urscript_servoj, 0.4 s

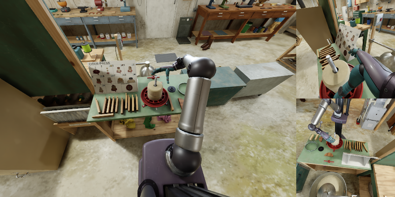R joints 14 53 0 62 53 87 -62, 600 43 233, -52 47 -71, 66 75 2, 96, tips 15 -30 112, 21 124 112, 4 124 113, -13 125 110, -29 120 89. Torso joints 696. Base. Camera 17 151 773, 59 -2 -81, -3 -100 0
servoj([0.2528, 0.9297, 0.0057, 1.0891, 0.9271, 1.5255, -1.0834])
rq_move(0)
set_thumb([0.015, -0.030, 0.112])
set_index([0.021, 0.124, 0.112])
set_middle([0.004, 0.124, 0.113])
set_ring([-0.013, 0.125, 0.110])
set_little([-0.029, 0.120, 0.089])
set_torso([0.696])
set_base([0.000, 0.000, 0.0000])

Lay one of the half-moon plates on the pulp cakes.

servoj([0.2588, 0.9400, 0.0060, 1.0504, 0.9239, 1.5478, -1.0626])
set_middle([0.004, 0.125, 0.113])
set_base([0.000, 0.000, 0.0005])
